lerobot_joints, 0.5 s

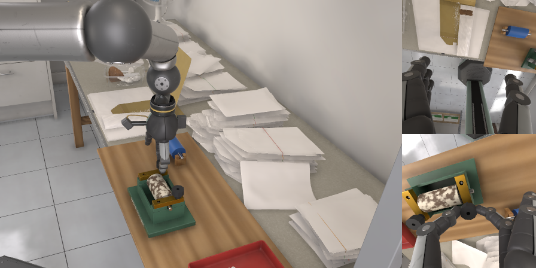R joints 101 40 -119 101 -68 4 75, 519 -238 113, -2 -1 -100, 26 97 -1, 23, tips 0 -22 145, 23 93 137, 0 18 146, -23 90 140. L joints 129 22 -123 98 -69 33 -109, 544 133 320, 0 0 -100, 0 -100 0, 126, tips 0 76 145, 23 -74 147, 0 -74 147, -23 -74 147. Torso joints 727. Base. Camera 175 -1005 726, 43 73 -53, 88 -48 6
{"right_j1.pos": 101.0, "right_j2.pos": 39.6, "right_j3.pos": -118.7, "right_j4.pos": 101.4, "right_j5.pos": -68.0, "right_j6.pos": 4.4, "right_j7.pos": 75.1, "right_grip.pos": 18, "right_thumb_x.pos": 0.0, "right_thumb_y.pos": -22.0, "right_thumb_z.pos": 144.6, "right_index_x.pos": 23.0, "right_index_y.pos": 93.5, "right_index_z.pos": 136.9, "right_middle_x.pos": 0.0, "right_middle_y.pos": 18.3, "right_middle_z.pos": 145.7, "right_ring_x.pos": -23.0, "right_ring_y.pos": 89.7, "right_ring_z.pos": 139.6, "left_j1.pos": 128.7, "left_j2.pos": 22.3, "left_j3.pos": -122.5, "left_j4.pos": 97.9, "left_j5.pos": -69.3, "left_j6.pos": 32.8, "left_j7.pos": -108.7, "left_grip.pos": 100, "left_thumb_x.pos": 0.0, "left_thumb_y.pos": 75.7, "left_thumb_z.pos": 144.9, "left_index_x.pos": 23.0, "left_index_y.pos": -74.0, "left_index_z.pos": 146.6, "left_middle_x.pos": 0.0, "left_middle_y.pos": -74.0, "left_middle_z.pos": 146.6, "left_ring_x.pos": -23.0, "left_ring_y.pos": -74.0, "left_ring_z.pos": 146.6, "t1.pos": 727.5, "forward.pos": 0.0, "left.pos": 0.0, "turn_left.pos": 0.0}

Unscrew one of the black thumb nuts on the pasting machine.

{"right_j1.pos": 106.3, "right_j2.pos": 37.2, "right_j3.pos": -126.8, "right_j4.pos": 102.5, "right_j5.pos": -62.0, "right_j6.pos": 6.9, "right_j7.pos": 13.8, "right_grip.pos": 6, "right_thumb_x.pos": 0.0, "right_thumb_y.pos": -10.6, "right_thumb_z.pos": 140.8, "right_index_x.pos": 23.0, "right_index_y.pos": 84.0, "right_index_z.pos": 142.7, "right_middle_x.pos": 0.0, "right_middle_y.pos": 4.3, "right_middle_z.pos": 140.8, "right_ring_x.pos": -23.0, "right_ring_y.pos": 89.1, "right_ring_z.pos": 140.2, "left_j1.pos": 128.7, "left_j2.pos": 22.3, "left_j3.pos": -122.5, "left_j4.pos": 97.8, "left_j5.pos": -69.3, "left_j6.pos": 32.8, "left_j7.pos": -108.7, "left_grip.pos": 100, "left_thumb_x.pos": 0.0, "left_thumb_y.pos": 75.7, "left_thumb_z.pos": 144.9, "left_index_x.pos": 23.0, "left_index_y.pos": -74.0, "left_index_z.pos": 146.6, "left_middle_x.pos": 0.0, "left_middle_y.pos": -74.0, "left_middle_z.pos": 146.6, "left_ring_x.pos": -23.0, "left_ring_y.pos": -74.0, "left_ring_z.pos": 146.6, "t1.pos": 727.5, "forward.pos": 0.2, "left.pos": 0.0, "turn_left.pos": 0.0}
